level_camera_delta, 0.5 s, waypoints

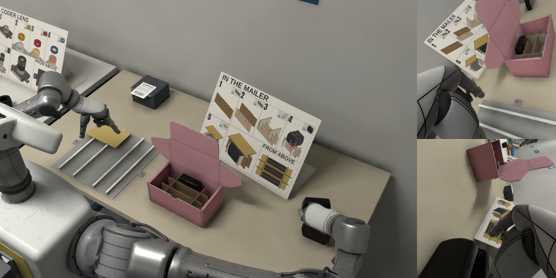R 316 1148 862, 32 76 56, -83 -6 55, 71, tips 9 -8 134, 16 110 135, 6 47 80, -11 44 71. L -379 1068 1170, 1 100 0, -97 1 -22, 71, tips 9 9 133, 17 -110 135, 7 -47 80, -11 -43 71. Base. Camera 1257, -1 68 73, 100 1 0

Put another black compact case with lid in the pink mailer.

R502543512500496500501t500500500i500500500m500500500r500500499 L500500500500500500499t500500500i500500500m500500500r500500500 B500500500
